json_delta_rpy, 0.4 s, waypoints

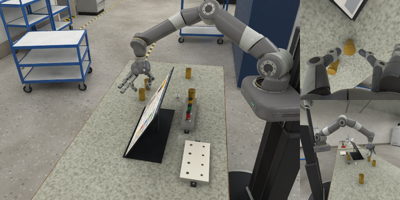R 655 -323 89, 0 0 -100, 96 29 0, 53, tips 0 -39 175, 30 124 157, 0 37 178, -30 125 157. Base. Camera 652 1032 854, -3 -84 -54, -100 5 -2

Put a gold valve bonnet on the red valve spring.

{"arm": {"position": {"x": -0.1, "y": 0.2, "z": -16.8}, "rotation": {"roll": -0.1, "pitch": -0.1, "yaw": 0.0}, "thumb": {"thumb_x": 0.0, "thumb_y": -0.5, "thumb_z": -0.1}, "index": {"index_x": 0.0, "index_y": 0.3, "index_z": 0.5}, "middle": {"middle_x": 0.0, "middle_y": -0.1, "middle_z": 0.1}, "ring": {"ring_x": 0.0, "ring_y": -0.6, "ring_z": -0.3}}, "base": {"forward": -0.2, "left": 0.0, "turn_left": 0.0}}
